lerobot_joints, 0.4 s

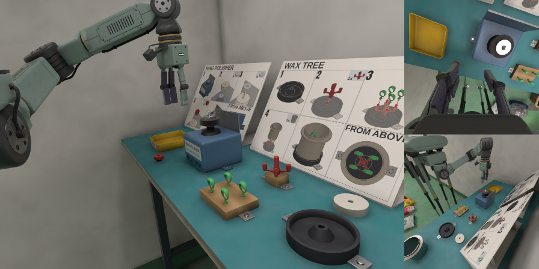R joints -65 107 68 102 68 107 132, 666 79 197, -1 0 -100, 6 -100 0, 54. Torso joints 593. Camera 267 -550 305, 58 76 -29, 77 -62 -10
{"j1.pos": -64.7, "j2.pos": 106.9, "j3.pos": 68.4, "j4.pos": 102.4, "j5.pos": 67.6, "j6.pos": 106.8, "j7.pos": 132.0, "grip.pos": 45, "t1.pos": 592.5}

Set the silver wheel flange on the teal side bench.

{"j1.pos": -52.4, "j2.pos": 106.8, "j3.pos": 71.0, "j4.pos": 94.8, "j5.pos": 70.4, "j6.pos": 106.7, "j7.pos": 142.3, "grip.pos": 45, "t1.pos": 592.5}
